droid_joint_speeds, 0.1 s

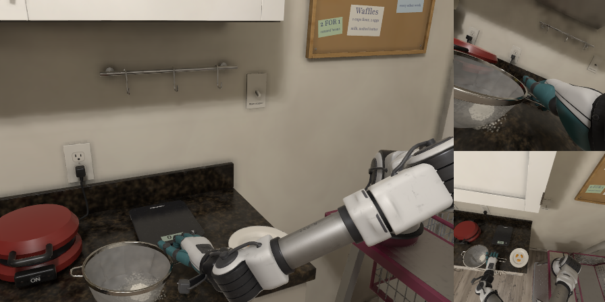R joints -56 65 -58 98 -20 50 127, 873 -113 25, 20 -48 -85, -9 -88 47, 0, tips 64 96 80, 23 80 105, 5 84 111, -13 78 106. Camera 1055 557 562, -37 -86 -34, -92 40 1

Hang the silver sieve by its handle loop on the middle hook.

[0.02, 0.07, 0.03, -0.04, 0.03, -0.01, 0.03, 1.00, 0.000, 0.000, 0.000, 0.000, 0.000, 0.000, 0.000, 0.000, 0.000, 0.000, 0.000, 0.000]
